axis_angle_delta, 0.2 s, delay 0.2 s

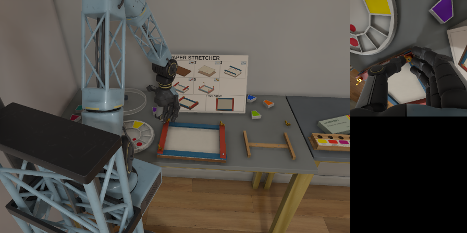R 549 43 66, 0 1 -100, 98 -20 0, 12, tips 0 -18 176, 30 16 178, 0 17 178, -30 16 179. Base. Camera -348 -398 864, 72 31 -62, 40 -92 0

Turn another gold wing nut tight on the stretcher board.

position: -0.1 -0.1 0.0; rotation: -0.01 0.01 -1.00 47.4; gripper: 0.9; thumb: 0.0 0.0 0.0; index: 0.0 0.0 0.0; middle: 0.0 -0.2 0.0; ring: 0.0 -0.1 -0.1
base: 0.0 0.0 0.0
